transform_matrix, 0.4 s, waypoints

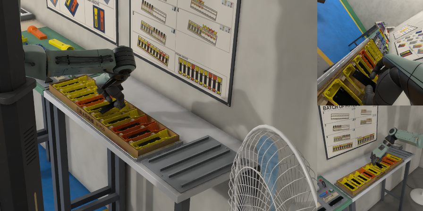R 388 -119 49, 30 -14 -94, 51 86 4, 10, tips 23 35 129, 24 75 131, 8 53 80, -13 50 71. Base. Camera -1048 -806 870, 83 31 -46, 36 -93 2
matrix: -0.803 0.514 0.303 0.388 0.497 0.857 -0.137 -0.119 -0.330 0.040 -0.943 0.049; gripper: 0.010; thumb: 0.023 0.035 0.129; index: 0.024 0.075 0.131; middle: 0.008 0.053 0.080; ring: -0.013 0.050 0.071
base: 0.000 0.000 0.000

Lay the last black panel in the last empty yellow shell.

matrix: -0.811 0.506 0.293 0.390 0.482 0.862 -0.154 -0.118 -0.331 0.016 -0.944 0.037; gripper: 0.000; thumb: 0.023 0.039 0.127; index: 0.025 0.071 0.129; middle: 0.008 0.052 0.079
